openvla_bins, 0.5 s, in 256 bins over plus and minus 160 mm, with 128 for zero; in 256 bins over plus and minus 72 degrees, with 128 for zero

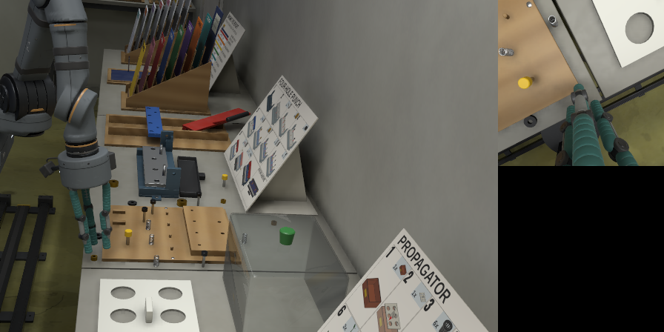R -320 160 1484, 6 94 34, 42 28 -86, 29. Base. Camera 742, 12 -93 -35

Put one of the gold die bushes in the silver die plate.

129 146 134 129 129 128 57 128 128 128
